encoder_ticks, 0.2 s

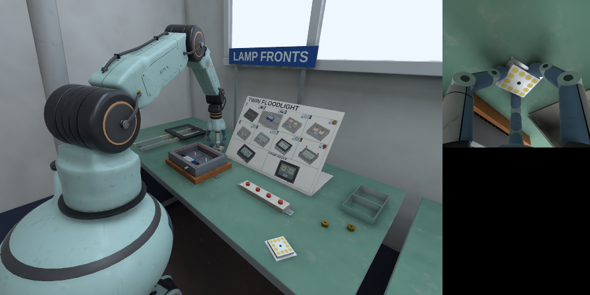R joints -33 57 71 -6 46 96, 504 346 15, 1 0 -100, 51 -86 0, 46, tips 0 -23 145, 26 14 147, -35 19 147. Torso joints 291. Base. Camera -64 -452 450, 55 73 -41, 80 -60 -1
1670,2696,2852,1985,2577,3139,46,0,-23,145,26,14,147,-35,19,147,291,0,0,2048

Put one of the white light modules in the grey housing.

1671,2697,2854,1989,2571,3134,30,0,-17,142,11,6,140,-19,11,142,290,0,0,2048
